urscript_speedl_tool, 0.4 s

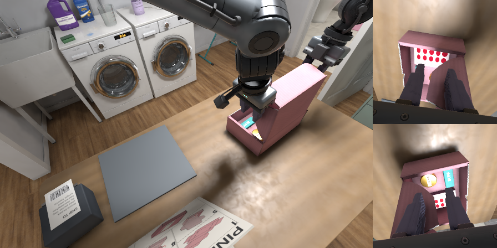R 155 388 361, 18 96 21, -57 -7 82, 34. L 357 387 492, -27 96 -8, 52 8 -85, 34. Base. Camera 1418, -7 76 65, 100 9 0

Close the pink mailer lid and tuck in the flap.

speedl(in_tool([0.004, 0.011, 0.034, -0.26, 0.54, 0.08]), a=5) # right
rq_move(163) # right
speedl(in_tool([0.006, -0.010, 0.034, 0.25, 0.55, -0.08]), a=5) # left
rq_move(163) # left
set_base([0.000, 0.000, 0.000])
